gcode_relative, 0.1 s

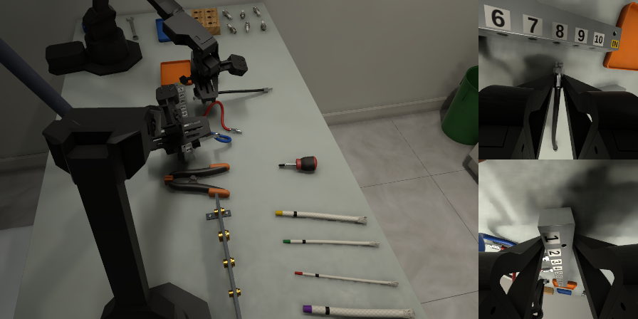R 213 -40 22, 22 39 -90, -98 13 -18, 30. L 294 122 42, -5 33 -94, 6 94 33, 10. Camera 151 -651 672, 20 62 -76, 95 -32 0

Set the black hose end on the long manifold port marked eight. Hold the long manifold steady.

T1 G91 G1 X0.0 Y0.0 Z0.0 A0.0 B0.0 C0.0 S25.7
T2 G91 G1 X-0.4 Y0.3 Z-0.5 A0.2 B-0.1 C0.1 S6.3
